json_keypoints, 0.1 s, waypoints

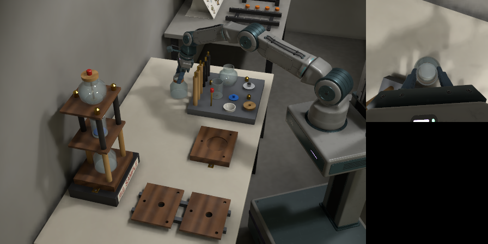R 525 -590 69, 31 -4 -95, -11 -99 1, 50. Base. Camera 944 1205 1325, -18 -75 -64, -97 25 -2
{"arm": {"points": [487.4, -585.1, 183.0, 528.6, -555.1, 68.8, 520.7, -625.1, 69.3]}, "base": [0.0, 0.0, 0.000]}

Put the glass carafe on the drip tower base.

{"arm": {"points": [489.0, -584.1, 200.8, 528.0, -558.6, 86.1, 521.2, -618.9, 86.4]}, "base": [-0.1, 0.0, 0.000]}
